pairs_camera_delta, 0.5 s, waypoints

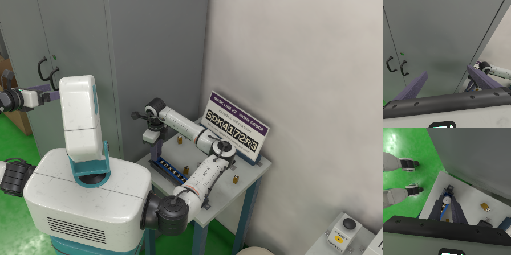R -142 110 1748, -5 70 72, 43 -63 64, 24. L -454 -132 1493, 56 -25 79, 83 13 -54, 128. Base. Camera 1405, 5 -70 -72

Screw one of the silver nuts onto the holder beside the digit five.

R: position x=+2 y=+1 z=+1 rotation rx=-3.1 ry=+43.9 rz=+45.3 grip=-24 | L: position x=+0 y=+0 z=+0 | base forward=+0 left=+0 turn_left=+0.0
